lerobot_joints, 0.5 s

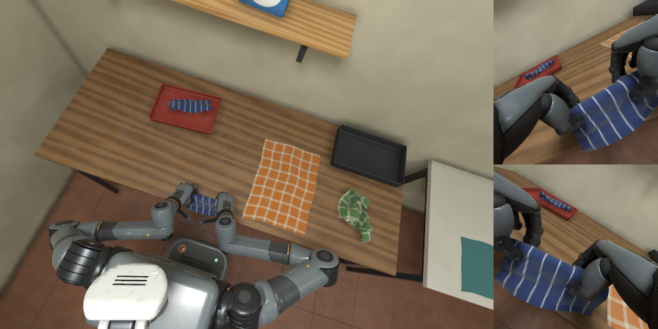R joints 52 64 -99 140 -3 -68 112, 393 -43 60, 6 21 -98, 99 9 8, 16, tips 17 25 124, 24 56 124, 6 60 125, -13 41 60. L joints 1 47 -58 141 -13 -77 81, 382 72 63, 9 -21 -97, -99 -9 -7, 11, tips 17 -31 123, 25 -59 124, 6 -59 124, -13 -41 61. Torso joints 705. Base. Camera 201 -104 1146, 35 0 -94, 30 -95 11
{"right_j1.pos": 51.8, "right_j2.pos": 63.9, "right_j3.pos": -98.6, "right_j4.pos": 140.2, "right_j5.pos": -2.7, "right_j6.pos": -67.9, "right_j7.pos": 112.2, "right_grip.pos": 17, "right_thumb_x.pos": 16.7, "right_thumb_y.pos": 25.2, "right_thumb_z.pos": 123.7, "right_index_x.pos": 24.3, "right_index_y.pos": 56.2, "right_index_z.pos": 124.3, "right_middle_x.pos": 5.6, "right_middle_y.pos": 59.5, "right_middle_z.pos": 125.1, "right_ring_x.pos": -13.3, "right_ring_y.pos": 41.1, "right_ring_z.pos": 60.1, "left_j1.pos": 1.4, "left_j2.pos": 47.3, "left_j3.pos": -58.1, "left_j4.pos": 140.8, "left_j5.pos": -13.1, "left_j6.pos": -76.8, "left_j7.pos": 81.5, "left_grip.pos": 12, "left_thumb_x.pos": 16.6, "left_thumb_y.pos": -30.9, "left_thumb_z.pos": 122.7, "left_index_x.pos": 24.6, "left_index_y.pos": -58.8, "left_index_z.pos": 124.0, "left_middle_x.pos": 5.6, "left_middle_y.pos": -59.0, "left_middle_z.pos": 123.6, "left_ring_x.pos": -13.3, "left_ring_y.pos": -41.2, "left_ring_z.pos": 61.0, "t1.pos": 704.7, "forward.pos": 0.0, "left.pos": 0.0, "turn_left.pos": 0.0}

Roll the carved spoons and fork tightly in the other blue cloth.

{"right_j1.pos": 54.9, "right_j2.pos": 65.9, "right_j3.pos": -97.3, "right_j4.pos": 143.3, "right_j5.pos": -0.2, "right_j6.pos": -69.2, "right_j7.pos": 111.8, "right_grip.pos": 1, "right_thumb_x.pos": 16.9, "right_thumb_y.pos": 32.1, "right_thumb_z.pos": 122.5, "right_index_x.pos": 24.4, "right_index_y.pos": 53.6, "right_index_z.pos": 123.5, "right_middle_x.pos": 5.6, "right_middle_y.pos": 55.0, "right_middle_z.pos": 123.7, "right_ring_x.pos": -13.3, "right_ring_y.pos": 41.1, "right_ring_z.pos": 60.8, "left_j1.pos": 3.7, "left_j2.pos": 46.9, "left_j3.pos": -56.5, "left_j4.pos": 143.7, "left_j5.pos": -11.5, "left_j6.pos": -80.7, "left_j7.pos": 79.8, "left_grip.pos": 9, "left_thumb_x.pos": 16.7, "left_thumb_y.pos": -32.7, "left_thumb_z.pos": 122.2, "left_index_x.pos": 24.7, "left_index_y.pos": -58.6, "left_index_z.pos": 124.4, "left_middle_x.pos": 5.6, "left_middle_y.pos": -59.6, "left_middle_z.pos": 123.6, "left_ring_x.pos": -13.3, "left_ring_y.pos": -41.1, "left_ring_z.pos": 61.1, "t1.pos": 704.6, "forward.pos": 0.2, "left.pos": 0.0, "turn_left.pos": 0.0}
